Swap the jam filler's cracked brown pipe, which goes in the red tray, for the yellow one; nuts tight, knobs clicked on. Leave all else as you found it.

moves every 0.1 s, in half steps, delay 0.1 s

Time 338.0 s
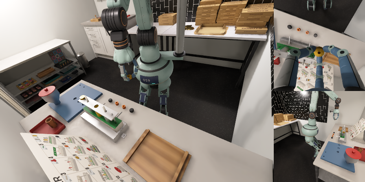C541 R472585374500600500567500425023t500481646i516510646m483510647e497480446

B503470464
B503471465
B503472466
Rt499515493i480489489 B503474469
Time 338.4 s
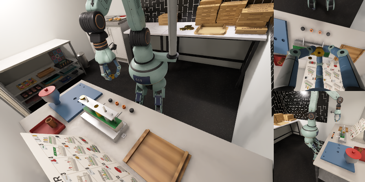C541 R450585381500600500558500418023t500481646i516510646m483510647e482480450

B503475470
B503476471
B503477473
B503479475
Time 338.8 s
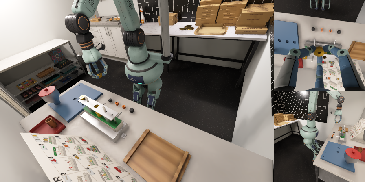C541 R432585389500600500550500413023t500481646i517510646m484510647e470480454

B503481477
B502482478
B502484480
B502486483
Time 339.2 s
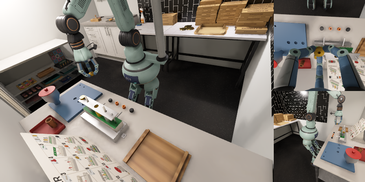C541 R418585395500600500543500410023t500481646i517510646m484510647e462480458

B502487484
B502488486
B501490488
B501491490
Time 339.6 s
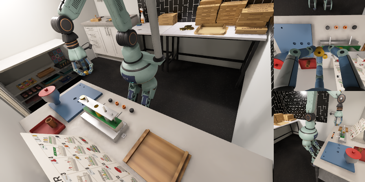C541 R409585401500600500539500408023t500481646i517510646m484510647e456480461

B501493492
B501495494
B501498497
hold
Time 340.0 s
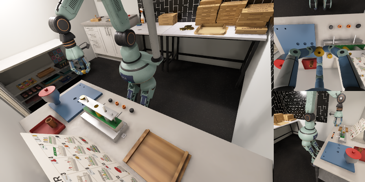C541 R405585404500600500537500407023t500481646i517510646m484510647e453480463

hold
hold
hold
R510500487
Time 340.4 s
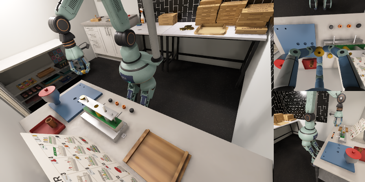C541 R405585404500600500536500407023t500481646i517510646m484510647e453480462

R521502471i479491488m522487486
R537502452
R551502435
R560504424
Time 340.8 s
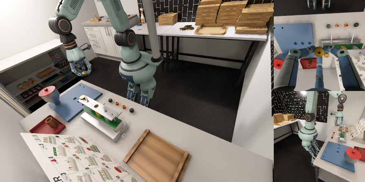C541 R409585398499600500536500407023t500481646i516510646m483510647e452481460

R564504417
R564504417
R565504415
R565504415
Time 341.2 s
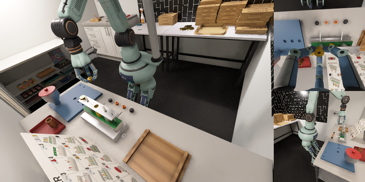C541 R423586381499600501536501407023t500481646i516510646m483510647e451483452

R564506417
R563508414498496499500
R560512412498492499500
R555518412498486499500
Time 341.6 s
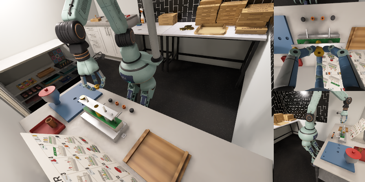C541 R437587362499600501537501407023t500481646i516510646m483510647e451488439

R551522412498480499500t499515493i480489489m523488486
R544532419498478499500
R536540433498480499500
R520540461
